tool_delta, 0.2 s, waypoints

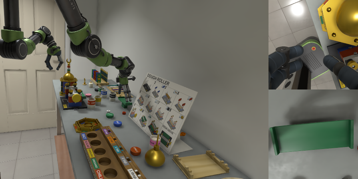R -32 377 1190, 12 99 6, 43 0 -90, 126, tips 0 -81 142, 12 80 143, -12 81 143. L -535 253 1300, 0 100 0, 100 0 1, 28, tips 0 23 145, 12 -22 147, -12 -22 146. Base. Camera 456, 3 26 96, 100 -10 0

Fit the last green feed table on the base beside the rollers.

R498500516t500500500i500500500m500500500 L500501500500500500499t500500500i500500500m500501500 B500500500
